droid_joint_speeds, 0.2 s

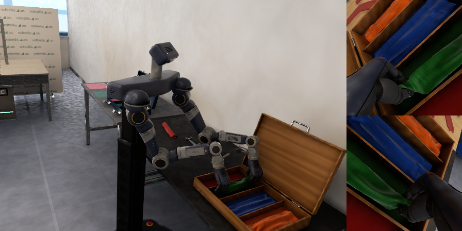R joints -48 32 19 75 -26 -89 50, 487 39 909, -22 13 -97, 90 -36 -25, 1, tips 11 35 125, 21 50 125, 4 52 126, -12 47 122, -27 49 109. L joints 22 42 -28 61 33 -81 -33, 581 217 908, -23 11 -97, -78 57 24, 0, tips 20 -36 126, 21 -52 126, 3 -48 125, -12 -47 122, -27 -48 109. Torso joints 687. Base. Camera 919 -1212 1799, -49 80 -35, 83 55 8

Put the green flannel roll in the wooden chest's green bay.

[0.01, -0.04, -0.01, -0.04, -0.03, 0.12, 0.05, 1.00, 0.000, 0.000, 0.000, 0.000, 0.000, 0.000, 0.000, 0.000, 0.000, 0.000, 0.000, 0.000, 0.000, 0.000, 0.000, -0.01, -0.04, 0.02, -0.04, 0.04, 0.11, -0.05, 1.00, 0.000, 0.000, 0.000, 0.000, 0.000, 0.000, 0.000, 0.000, 0.000, 0.000, 0.000, 0.000, 0.000, 0.000, 0.000, 0.000, 0.000, 0.000, 0.00]
